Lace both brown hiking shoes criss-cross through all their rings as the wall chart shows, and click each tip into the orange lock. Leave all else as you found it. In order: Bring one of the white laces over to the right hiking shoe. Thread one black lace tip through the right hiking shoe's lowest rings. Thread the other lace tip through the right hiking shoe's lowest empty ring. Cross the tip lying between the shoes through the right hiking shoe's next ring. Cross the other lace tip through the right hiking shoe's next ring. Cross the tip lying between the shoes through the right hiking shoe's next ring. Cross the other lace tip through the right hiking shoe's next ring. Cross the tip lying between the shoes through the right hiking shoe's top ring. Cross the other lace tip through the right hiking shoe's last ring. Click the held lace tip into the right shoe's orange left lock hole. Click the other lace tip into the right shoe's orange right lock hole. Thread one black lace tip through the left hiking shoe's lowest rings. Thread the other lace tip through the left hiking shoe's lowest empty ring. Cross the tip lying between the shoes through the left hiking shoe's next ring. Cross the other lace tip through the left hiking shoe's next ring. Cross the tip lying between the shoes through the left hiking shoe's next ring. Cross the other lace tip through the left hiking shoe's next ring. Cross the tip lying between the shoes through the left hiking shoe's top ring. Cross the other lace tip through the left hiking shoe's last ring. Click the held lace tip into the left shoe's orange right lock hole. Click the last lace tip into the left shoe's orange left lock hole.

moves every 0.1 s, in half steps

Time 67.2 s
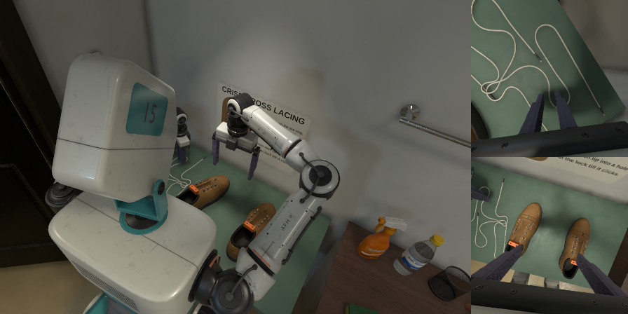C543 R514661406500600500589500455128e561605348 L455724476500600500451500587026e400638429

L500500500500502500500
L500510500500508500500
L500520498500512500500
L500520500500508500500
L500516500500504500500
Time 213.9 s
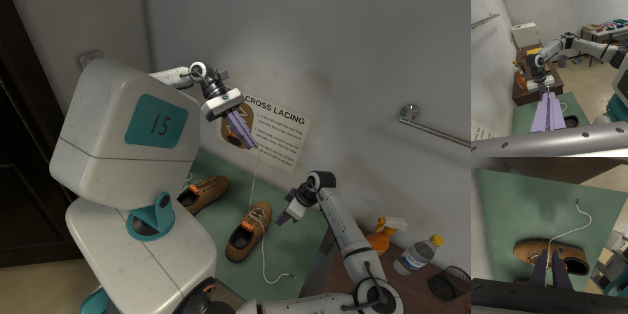C543 R558689373479597514445500416012e582629289 L526619391562554443432500427003e415612436

R500500500 L500492500
L500498500
hold
hold
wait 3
R500500500497514503500 L483506502500500500508
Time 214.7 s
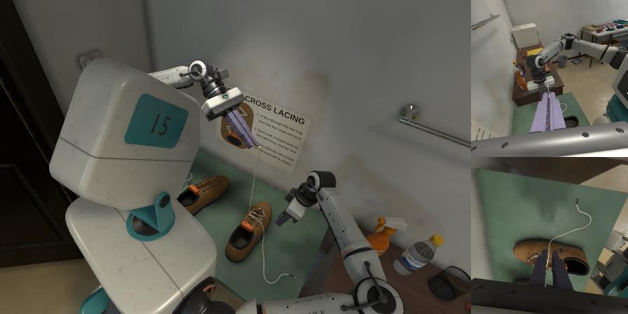C543 R558689373479597514445500416012e582629289 L526618391562553443432500427003e415612436

R502498502494530509500 L460516506
R502496502490554516500 L426526512
R502496502485576523500 L402540517502502500500
R504496501480586526500 L406558516512508501500
R504496499478590528500e501494488 L429578515526514502500
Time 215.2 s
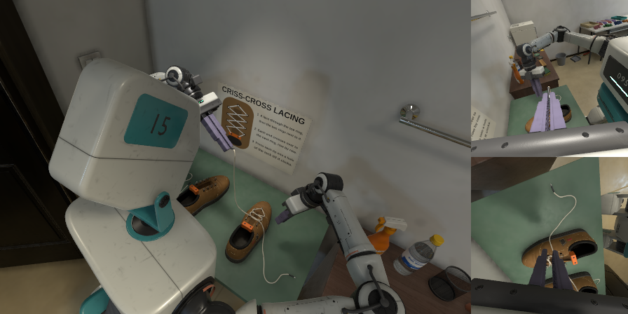C543 R559688374471594517411480459012e582629287 L506627394562555444431504428003e396621436

R507496497475590529500 L466602513544526506500
R507498497473588531500 L498620510560538507500
R507500495471588530500 L518630510566546508500e564480514
R504500493468588532500 L523632509563550510500e579474511
R502498490468586534500 L523630507561552513500
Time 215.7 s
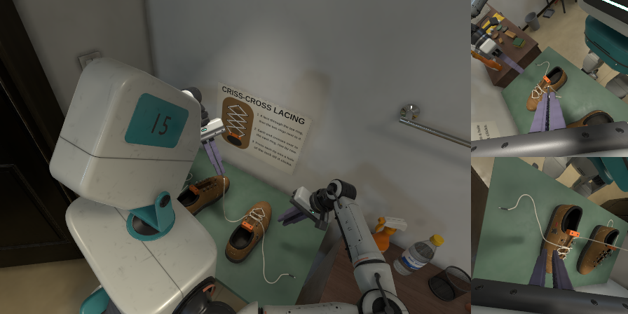C543 R560687373460589522423455546012e583628283 L505660397540583461410528467003e406620438

R502500490466586534500e499492477 L525630506558554517500
R500500490462584535500 L527630506553558522500
R499498487459582536500 L527626508546560522500
R497500487459580536500 L531616519537554518500
R495500487457580538500 L534602534526548514500
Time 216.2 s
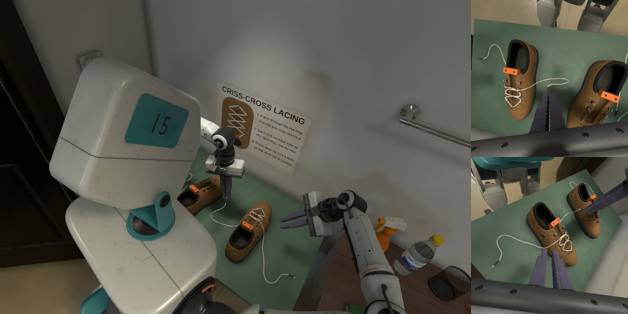C543 R560687369450583527498468595012e582627277 L512695400508599491405511530003e439620437

R492498488455578539500 L538586551516540510500
R492496488455572537500 L541576564509534506500e542534493
R492496490463558531500 L542572569505530503500
R493498494473540521500e497490493 L545568567504526501500
R497500497485520511500e498490500 L542560560504516501500
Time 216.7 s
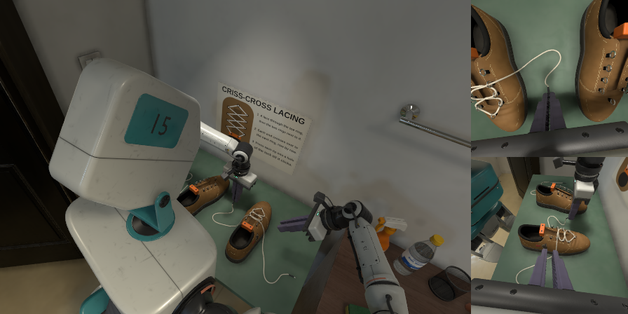C543 R558686367443576530558511581012e582626273 L523717416499600499420500560003e453631434

R500500498495506505500 L539552554502506498500
L535538545
L532528540500500498500
L529516537
L526510532500498498508
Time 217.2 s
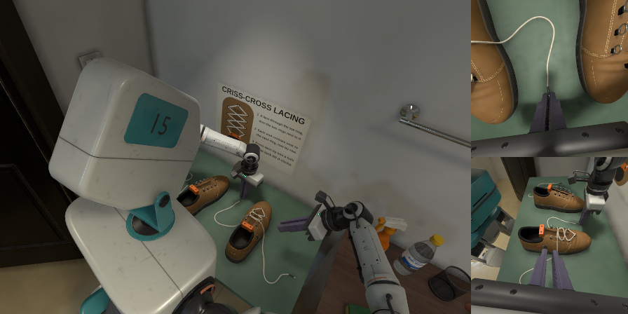C543 R558686366442576530560514579012e582626273 L532727428499600500422499563004e461639431

L522504523
L513502515500500498522
hold
L502500502
hold
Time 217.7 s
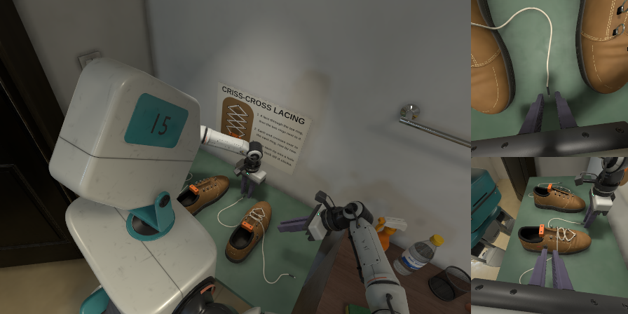C543 R558686366442576530559514579012e582626273 L535727432500600500422500563026e463641430

hold
L500498498
L497496495
L488496487
L480496477
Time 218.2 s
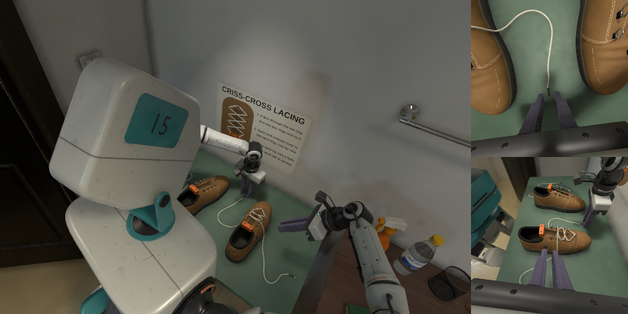C543 R558686366442576530559514579012e582626273 L534727430500600500422500563026e462640430

L479498475
L482500478
L488500487
hold
hold
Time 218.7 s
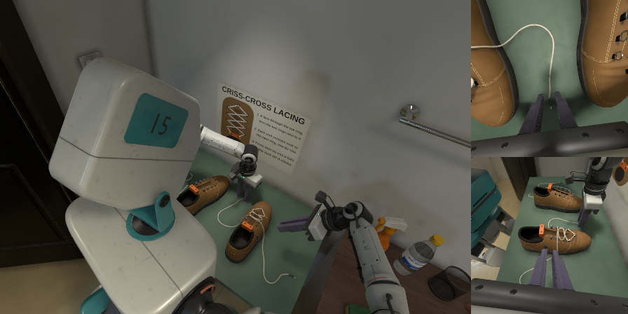C543 R558686366442576530559514579012e582626273 L531726426500600500422500563026e458638432

hold
hold
hold
hold
hold
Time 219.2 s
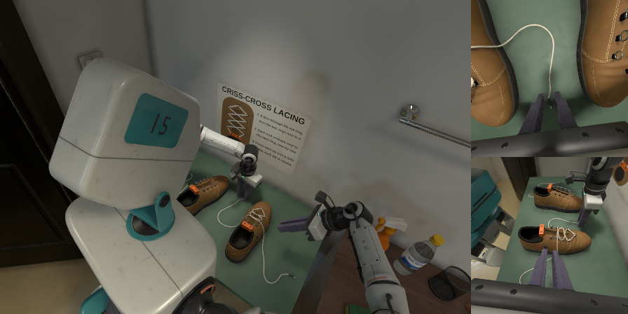C543 R558686366442576530559514579012e582626273 L531726426500600500422500563026e458639432

hold
hold
L500506498500492500500
L501512496500486500474
hold
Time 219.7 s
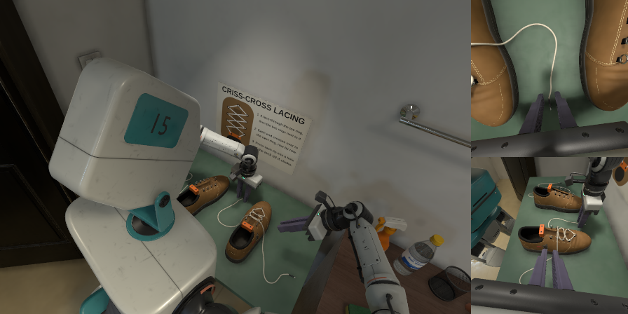C543 R558686366442576530559514579012e582626273 L531728425500600500419500559026e459639432

hold
hold
L502502498500500500500
L500502500
hold
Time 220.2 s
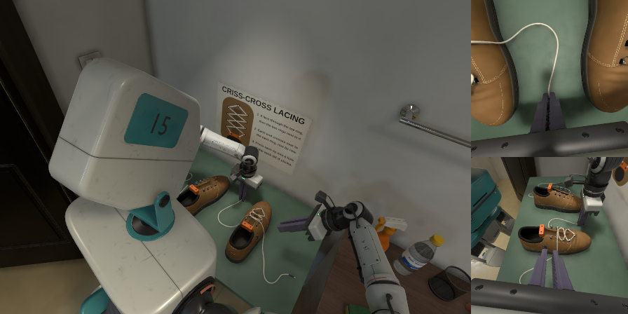C543 R558686366442576530559514579012e582626273 L531728425500600500418500558003e459639432

hold
R495508503 L500486502500502500500
R489518506 L498466500500510500500
R481530510 L493440494502532502500
R479538514 L487424487503554505500
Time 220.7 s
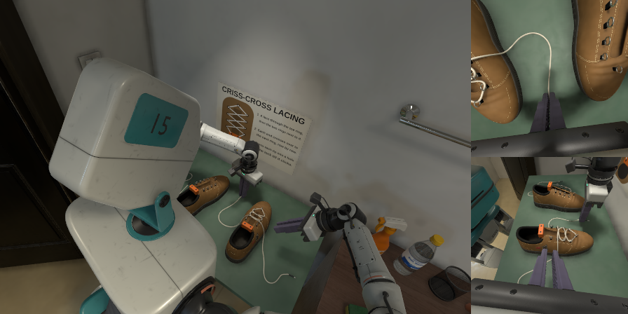C543 R556690368442576530559514579012e582627275 L530721425500600501426499567003e458635432

R481534514 L481416475503572505500
R486524509 L477418466501586506500
R493514505 L474430458500592508500
L474442449502594509500e497464493
L474456441502594509500e500468492
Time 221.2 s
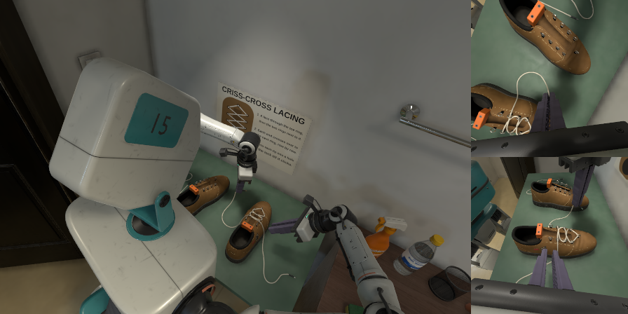C543 R553696370442576530559514579012e583629277 L523699413496600506506494600003e454624432

L480470434500592510500
L499482430497592512500
L521490431497586512500
L539500435501566513500
L550504439505546513500
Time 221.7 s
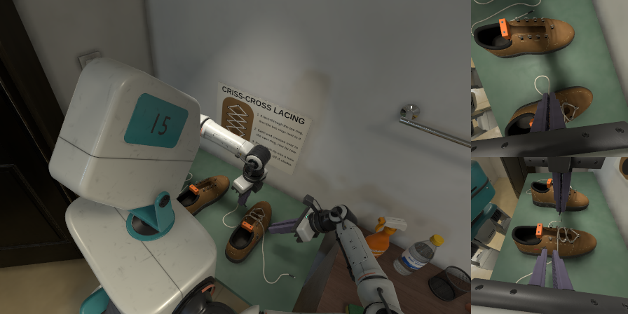C543 R553696370442576530559514579012e583629277 L527695395491599511573499568003e465622425

L546506447510524512500
L536506457512508509500
L525506471511500506500
L514504483507500504500
L508502493
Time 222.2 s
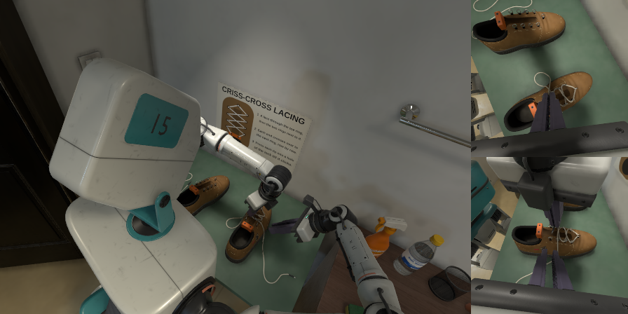C543 R553696370442576530559514579012e583629277 L535697386484597520578500563003e481623410

L502500498500500500500
hold
hold
L500506498503500503500
L501510496507498506500
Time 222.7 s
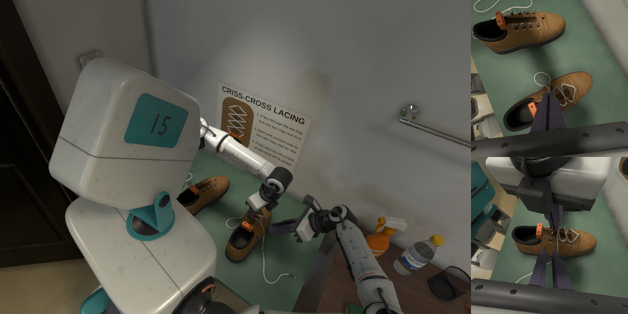C543 R553696370442576530559514579012e583629277 L535698385482596521578500563003e482624408

R498502500 L502514492
R495506503 L502516490502496500500
R489512506 L502514490495490495500
R482518508 L505510489488486487500
R479520510 L507508487483482482500
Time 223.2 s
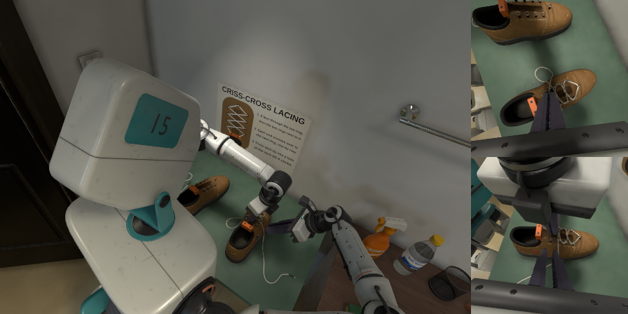C543 R550699371442576530559514579012e583629278 L536701382486598516572499569003e482626408

R479518510 L507508487480480479500
R481518510 L506508489480480479500
R482516508 L506506491482480482500
R483512511 L506504493488488489500
R485508511 L503502497495496495500
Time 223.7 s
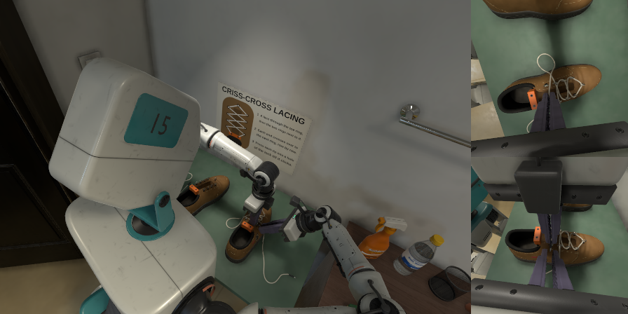C543 R545703374442576530559514579012e583631282 L538703380500600500560500580003e474628418

R488504510
R490502506
R495502503
R498502502
hold
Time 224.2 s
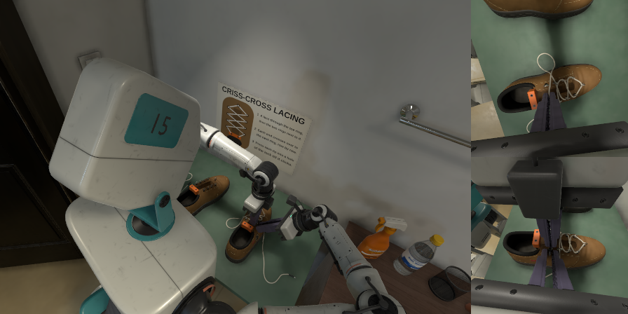C543 R543704375442576530559514579012e583631283 L538703380500600500560500580003e474628419

R500500500500500500488
hold
hold
hold
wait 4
L500500500500500500510
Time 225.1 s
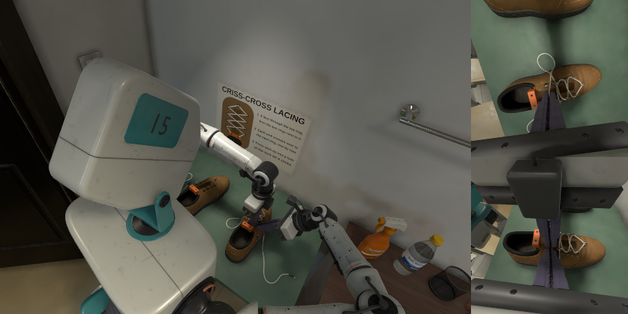C543 R543704375442576530559514579004e583631283 L537703380500600500560500580003e474628419

L500500500500500500505
R502498498
R507498495
R517500487
R527502477 L500500500500500500504
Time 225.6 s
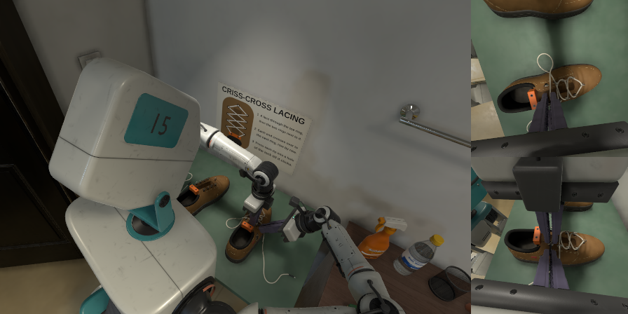C543 R546704373442576530559514579004e583631282 L537703380500600500560500580006e474628419

R535498471 L498496500
R540490468 L498490500
R537470471500500500500 L490480506498498498500
R529440478502502500500 L478468516495498495500
R513408488508504502500 L461460528492496490500e436480547
